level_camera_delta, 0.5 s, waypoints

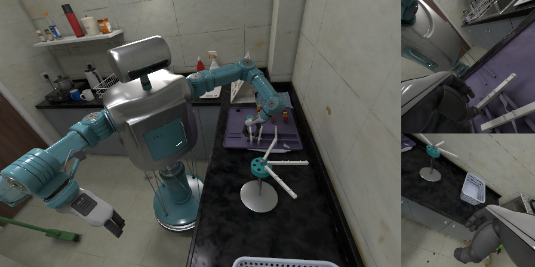R -312 453 235, -21 97 15, 86 26 -44, 52, tips 15 14 124, 21 80 125, 4 80 125. L 190 686 796, 0 100 0, 99 0 -15, 20, tips 15 -29 125, 24 -65 126, 6 -64 125. Base. Camera 766, -9 62 78, 99 14 0

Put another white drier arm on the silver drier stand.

R500500500500500500501t500500500i500500500m500500500 L499528500497499501500t500500500i500500500m500499500 B500500500
